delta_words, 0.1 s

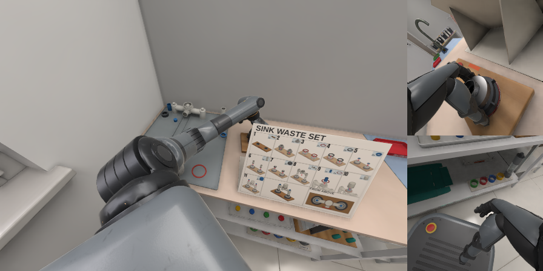R 154 982 -51, -52 85 8, 78 43 46, 96, tips 17 -13 122, 29 106 123, 6 107 125, -18 107 121. L 306 561 512, 6 100 0, -85 5 52, 89, tips 15 9 123, 28 -99 125, 6 -95 125, -13 -40 64. Base. Head 54 46. Camera 1419, 0 72 70, 100 0 0

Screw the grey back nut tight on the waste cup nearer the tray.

R right 1 tipaway 0t500500500i500500500m500500500r500500500 L right 1 down 3 tipaway 0 close 15t501490502i500503501m500505500r500500501 B500500500 E499500
